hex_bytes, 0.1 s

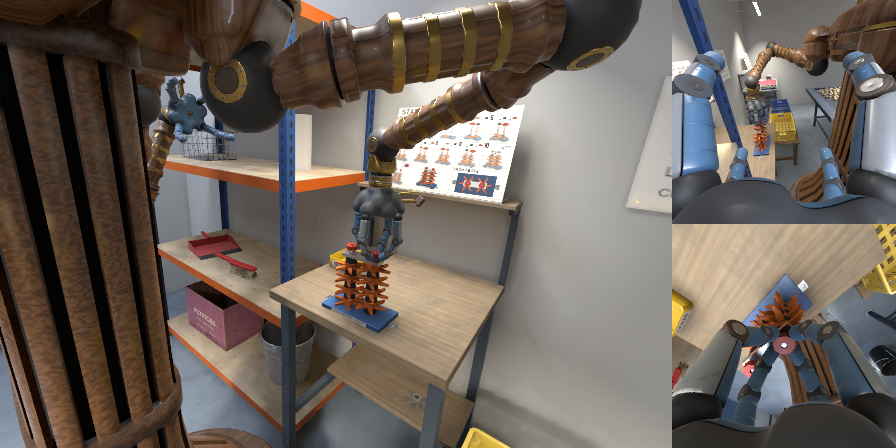R 116 300 774, -1 100 -1, -63 -1 -78, 26, tips 0 -23 178, 23 0 178, -1 23 178, -23 -1 178. L -407 -54 1000, 73 -4 -69, -53 -67 -52, 195, tips 0 110 179, 110 0 179, 0 -110 179, -110 0 179. Base. Camera 495, 1 28 96, 100 -4 0

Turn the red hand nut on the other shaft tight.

8037FD8057FE7FDA46F12800800800800800800800800800800800800800800800800800800000800800800800800800800800800800800800800800800
